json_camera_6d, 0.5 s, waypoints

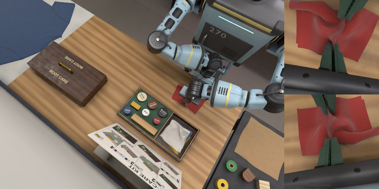R 306 -23 1043, -29 70 65, -83 -52 19, 2. L 259 27 1018, 7 23 97, 83 52 -19, 3. Base. Camera 969, 6 -42 -91
{"right": {"position": [0.306, -0.023, 1.043], "rotation": [-0.469, 0.486, -0.737, -0.833, -0.521, 0.187], "gripper": 0.002}, "left": {"position": [0.259, 0.027, 1.018], "rotation": [0.547, -0.823, 0.153, 0.834, 0.520, -0.185], "gripper": 0.003}, "base": [0.000, 0.000, 0.000]}

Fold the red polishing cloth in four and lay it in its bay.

{"right": {"position": [0.307, -0.030, 1.028], "rotation": [-0.470, 0.487, -0.736, -0.833, -0.521, 0.188], "gripper": 0.000}, "left": {"position": [0.261, 0.020, 1.003], "rotation": [0.547, -0.823, 0.151, 0.833, 0.520, -0.186], "gripper": 0.006}, "base": [0.000, 0.000, 0.000]}
